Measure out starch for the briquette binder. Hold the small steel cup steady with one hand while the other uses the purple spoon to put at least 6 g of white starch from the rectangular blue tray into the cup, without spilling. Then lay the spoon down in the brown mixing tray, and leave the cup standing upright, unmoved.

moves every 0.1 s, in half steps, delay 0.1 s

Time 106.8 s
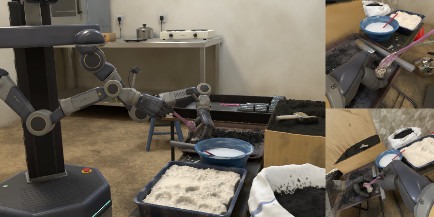C514 R505587603565553555563503422000t516543624i517555625m506545563r490543556l478542551e383591588 L532624623448582474442489581056t515489625i524418625m507417626r490459563l479461558e472596643

Lr500500502
R496500500500502498500 L500490502r500500502
R492502503502504498500 L504474504
R490504503504508496500 L507460505r500501501
R490504505505508493500 L504452502500502496500r500501501
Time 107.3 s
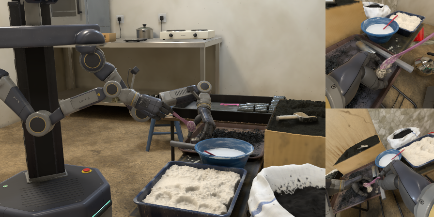C514 R504587603568551553560503420000t516543624i517555625m506545563r490543556l478542551e382592589 L533619623448582474442489581057t515489625i524417625m507417626r490459565l478461559e474594643

R490506505506508495500 L502452498501508492500
R490506503506510495500 L499462492503514488500
R490506505505510493500 L495472489502518486500
R492506505505508493500 L493476489504518483500
R493506507505510493500 L493478489504518481500
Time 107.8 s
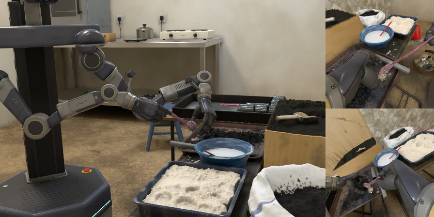C514 R503589604574545550554504416000t516543624i517555625m506545563r490543556l478542551e378595591 L533611622455587481451494587057t515489625i524417625m507417626r490460566l478461559e476593643

R493510509507514491500 L493478489502520484500e497500512
R497512510507516489500 L491478489502518484500e496498521
R501514512507516491500 L489478491502516486500e494500519
R503512512507516489500 L485480490502516486500t500499500m500501500e496502517
R505512511507516489500 L483480488502514486500t500495500i499503500m500503500r500500499l501500499e494502517
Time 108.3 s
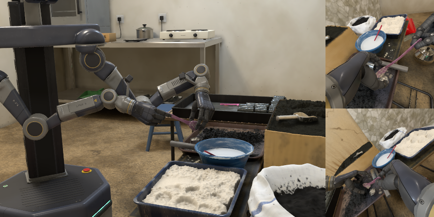C514 R503592607583536542543505410000t516543624i517555625m506545563r490543556l478542551e375597596 L531606619466594490465497594057t515489625i524417625m507417626r490460566l478461559e475593646

R507514513507514489500 L481480488503514488500i500505500m500505500r500500501l501500500e492502515
R510512515507514489500 L476480486503514488500t500495500i500505500m500505500e492502515
R509512513507514489500 L474480485503514488500t500491500i500510500m500511500r500500501e490504515
R507508511505514491500 L472480483502514486500t500497500i500501500m500502500r500500499e490504515
R505506510503510494500 L474484487501512488500t499500500i500502500m500502500r500500499e491504513
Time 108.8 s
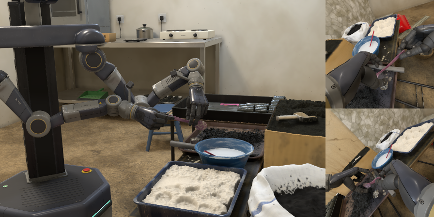C514 R506596609591525532531507405000t516543624i517555625m506545563r490543556l478542551e376596601 L525601616478598497478498598040t515481625i524426626m507426626r490460566l479461559e473594650

R503502506 L483490494t500496500i500504500m500504500
L494496499500502500500t500496500
Lt500495500
Lt500496499m500502499
Lt500499500
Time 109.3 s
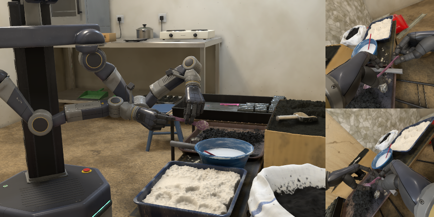C514 R507596610593523529529507404000t516543624i517555625m506545563r490543556l478542551e378595603 L523599614482598498482499598031t515477625i524430625m507431626r490460566l479461559e472595652

hold
L500498502
hold
hold
hold
L498500502502496502500t500499500i500501500
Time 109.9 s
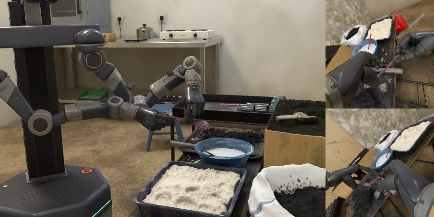C514 R507596610593523529529507404000t516543624i517555625m506545563r490543556l478542551e378595603 L523599615482598498482499598030t515476625i524430625m507431625r490460566l479461559e472594652

L496502502504494504500t500494499i500503500m500501500l500500499
Rt505527486i505475487 Lt500496500i500504500m500502501l499500500
Lt500495500i500505500m500504501
Lt500496500i500505500m500504500r500500501l500500501
Lt500496500i500505500m500506500
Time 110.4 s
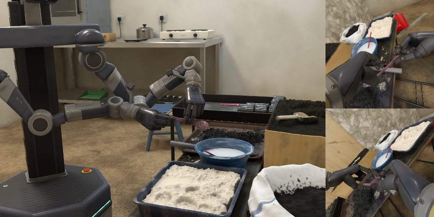C514 R507596610593523529529507404000t516543624i516555625m506545563r490543556l478542551e378595603 L523600615480598499480496598021t515471624i524435626m507434626r490460566l478461559e472595651

Lt500496500i500506500m500506500
Lt500496500i500506500m500505500
Lt500496500i500506500m500506500
Lt500496500i500506500m500506500
Lt500496500i500506500m500506500
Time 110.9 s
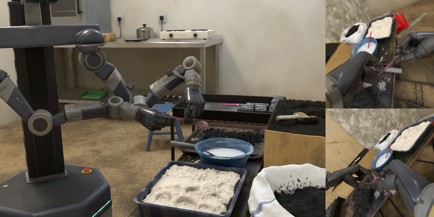C514 R507596610593523529529507404000t516543624i516555625m506545563r490543556l478542551e378595603 L523600615480598499480497598006t515465624i524444626m507443626r490460566l479461560e472595651

Lt500496500i500505500m500506500
Lt500499499i500503499m500501499
Lt500494498i499504498m499502498r500499499l500500499
Rt504527487 Lt501488496i498506497m499504497r500500497l500500497
Lt501485495i498507497m499506497l501500497
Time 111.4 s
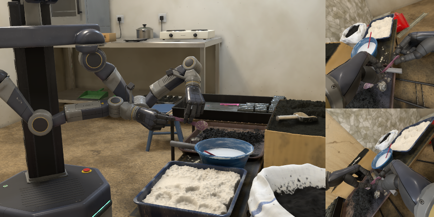C514 R507596610593523530529507404000t516543624i516555625m506545563r490543556l478542551e378595603 L523600615480598499480497598001t515463624i524447626m506447625r490460566l479461559e472595651

Li498508497r500500497
R498498500500500498500 Lr500500497l501499498
Lr500500497l501500498
Lr500500497l500500498
Rt503521491i504480491 Lr500500497l500500498
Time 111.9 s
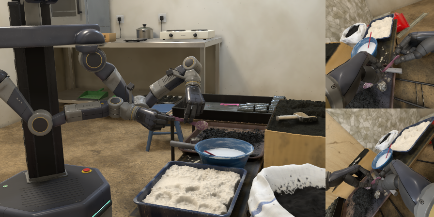C514 R507596610593522529529507404000t516543624i516555625m506545563r490543556l478542551e377595603 L523600615480598499480497598000t515462624i524447626m506448624r491460561l479460555e472595651

Rt501507498i501493498
Rt500499500i500501500 Lr500499497l500499498
Rt500498500i500502500
Rt500497500i500503500
Rt500497500i499504500 Li498509497r499499499l500499498
Rt500486499i499511500m500499505r500498504l501498503
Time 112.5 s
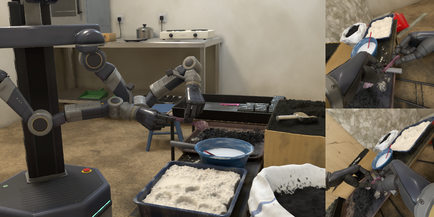C514 R507596610593522529529507404000t516540625i516558625m506545563r490543556l478542551e377595603 L523600615480598499480497598000t515462624i524447626m506448625r491459557l479459553e472595651

Rt500488500i499508500m500499504l500499503
Rm500499508r500498507l501498505 Li497508497r500499499
Rm500500504r500500504l500499503
R494496501m500501504r500500502l500500502 L500498502
R479490492m500500502r500500502l500500502 L517504510e508488517
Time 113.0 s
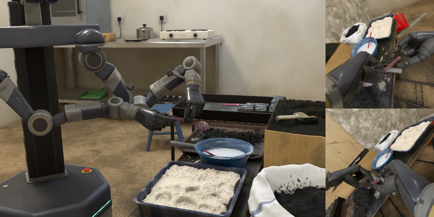C514 R507596610593522529529507404013t516527625i515567625m506543570r490541562l478540556e377595603 L523600615480598499480497598000t515462624i524448626m506447625r490458556l478459551e472595651

R462484482m500500502r500500502 L538510518500502498500e517476528
R451478471m500500502 L555512520503512494500e530466521
R446474466m500500502r500500502l500500501 L562514517505522487500e539460510
R449470459m500500502l500500501 L557514510504528485500
R453468455 L547512505506532485500
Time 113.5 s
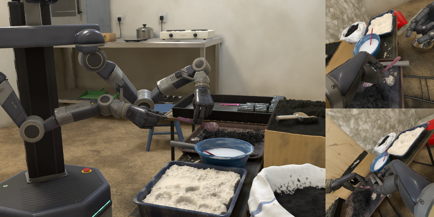C514 R497592605593523530529507404014t516527625i515567625m507544573r490541564l478540558e369601600 L534603619484599503488495599000t515462624i524448626m506447625r490458556l478459551e478588656

R456468450r500499501 L540508500506532483500
R460468446t499500500 L538508498506532483500
R464470450l501499501 L536510498506532483500
R471474459 L534512500506530483500
R483482476 L534514500506530483500
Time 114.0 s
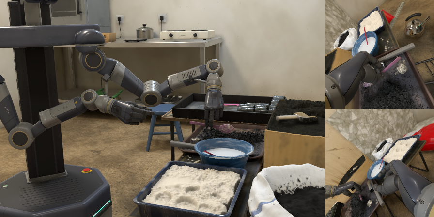C514 R485584591593523530529507404014t515527625i515567625m507543574r490540566l478540559e360606595 L547606619500599511518490598000t515462624i524448626m506447625r490458556l478459551e486578654

L534514500506532483500
L534520500504530485500
L534526502505526487500
L530532503505520489500
L525536503503516492500
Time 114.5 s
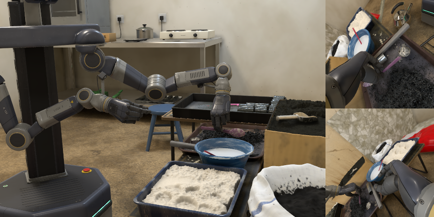C514 R483582588593522530529507404014t515527625i515567625m507543574r490540566l479539560e359606594 L558612619517598513542481589000t515462624i524448626m506447625r490458556l478459551e492571650

L519542504501512492500
L517540504501510494500
L508524501
hold
L498498500500500498500
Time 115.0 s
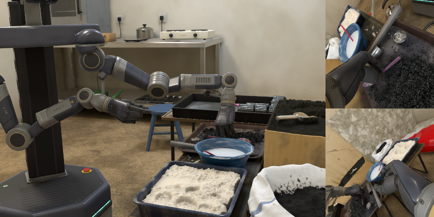C514 R483582588593522530529507404014t515527625i515567625m507543574r490540566l479539560e359606595 L563622619524596512551477583000t515462624i524448626m506447625r490458556l478459551e494568646

hold
hold
hold
hold
hold
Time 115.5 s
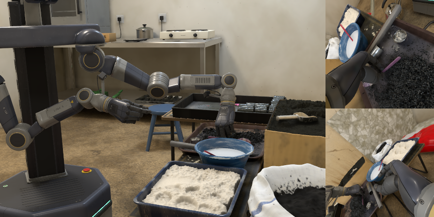C514 R483582588593522530529507404014t515527625i515567625m507543574r490540566l479539560e359606595 L563622619524596512550477583000t515462624i524448626m506447625r490458556l478459551e494569646

L498506498
L496516496
L496516496
L498510498
hold
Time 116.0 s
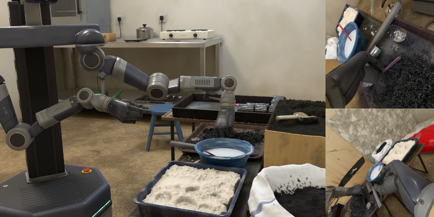C514 R483582588593522530529507404014t515527625i515567625m507543574r490540566l479539560e359606595 L563625619524596512550477583000t515462624i524448626m506447625r490458556l478459551e493570645

hold
hold
hold
hold
hold
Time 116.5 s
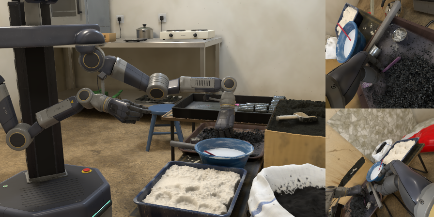C514 R483582588593522530529507404014t515527625i515567625m507543574r490540566l479539560e359606595 L563626619524596512550477583000t515462624i524448626m506447625r490458556l478459551e493570645

L496498498
hold
hold
hold
hold
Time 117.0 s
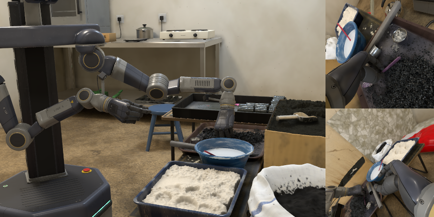C514 R483582588593522530529507404014t515527625i515567625m507543574r490540566l479539560e359606595 L563626618524596512550477583000t515462624i524448626m506447625r490458556l478459551e493570646

hold
Lt502487496r500499500
Lt501494498i499504498m500503499
Lt500501500i500499500m500499500r500501500
Lt500502500i500498500m500498500r500501500
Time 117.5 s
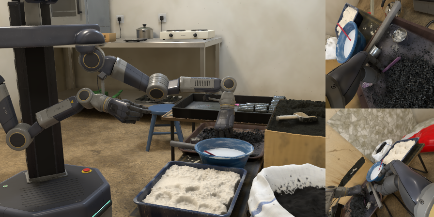C514 R483582588593522530529507404014t515527625i515567625m507543574r490540566l479539560e359606595 L563626618524596512550477583000t515462624i524448626m506447625r490457556l478459551e493570646

Lt500503500i500497500m500497500
Lt500503500i500496500m500496500
Lt500508500i500488500m500491500r500501502l500501501
Lt500511500i500486500m500487500r500501504l500501503
Lt500508500l500502506
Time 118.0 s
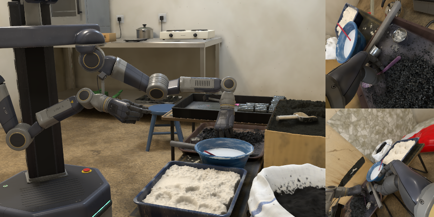C514 R483582588593522530529507404014t515527625i515567625m507543574r490540566l479539560e359606595 L563626618524596512550477583010t515467624i524442626m506442625r490459557l478459551e493570645

Lr500501506
Lm500497501
Lr500500504l501500502
Lr500500502l501500502
L498490498r500500502
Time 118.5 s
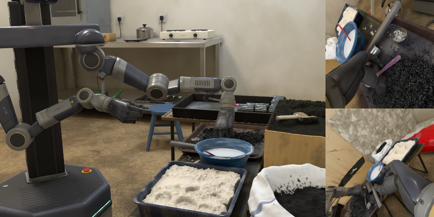C514 R483582588593522530529507404014t515527625i515567625m507543574r490540566l479539560e359606595 L563626618524596512550477583030t515475624i524430626m506431625r490460564l478461557e493570645

L499480494l500500502
L497472494
L495468494
L490458499
L484442504
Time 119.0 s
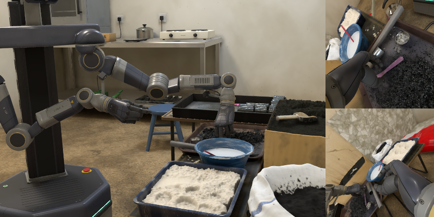C514 R483581588593522530529507404014t515527625i515567625m507543574r490540566l479539560e359606595 L563621617524596512550477583030t515475624i524430626m506431626r490460566l479461560e493570646

L477434509e495498527
L471430511
L461430514500500496500
L450430518497500490500
L442432520495500487500
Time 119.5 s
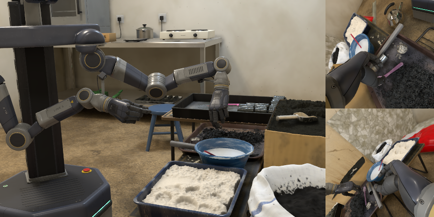C514 R483581588593522530529507404014t515527625i515567625m507543574r490540566l479539560e359606594 L556603619526596512550476583030t515475624i524430626m506431626r490460566l479461560e491571653

L436436521492500485500
L438444519492500485500
L442454518494500485500
L459470512497500490500
L483488506498500496500
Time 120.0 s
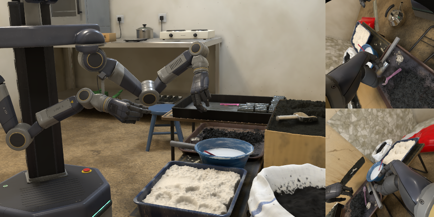C514 R483582588593522530529507404014t515527625i515567625m507543574r490540566l479539560e359606594 L539586625541591506546473585030t515475624i524430626m506431626r490460566l479461560e481581662

hold
hold
hold
hold
hold
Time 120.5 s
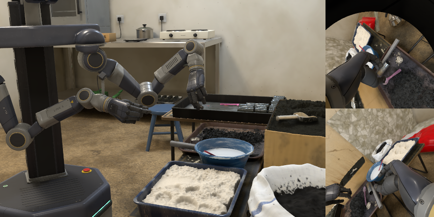C514 R483582588593522530529507404014t515527625i515567625m507543574r490540566l479539560e359606594 L539586626542591505546474585030t515475624i524430626m506431626r490460566l479461560e481582662

hold
hold
hold
hold
hold
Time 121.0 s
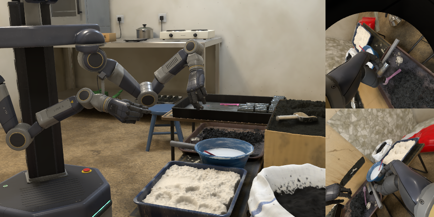C514 R483581588593522530529507404014t515527625i515567625m507543574r490540566l479539560e359606595 L539586625542591505546474585030t515475624i524430626m506431626r490460566l479461560e481581662

done
